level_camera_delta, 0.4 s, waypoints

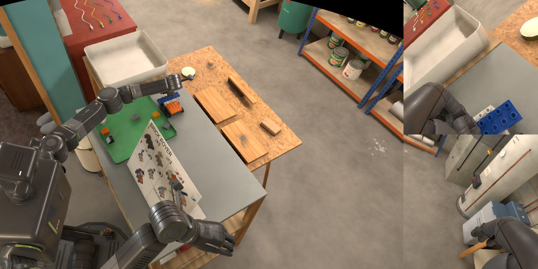R 66 853 252, 0 100 0, 100 0 3, 96, tips 15 -12 123, 21 106 124, 4 106 125, -13 107 122, -28 104 102. L -111 1218 1129, 0 100 0, 50 0 -86, 0, tips 21 -44 80, 18 -48 125, 6 -44 75, -10 -40 66, -22 -39 60. Base. Camera 1298, 5 81 58, 100 -6 0

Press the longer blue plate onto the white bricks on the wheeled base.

R500500500500500500500 L497526502500500500501t500499500i500500501m500500500r500500500l500500500 B500500500
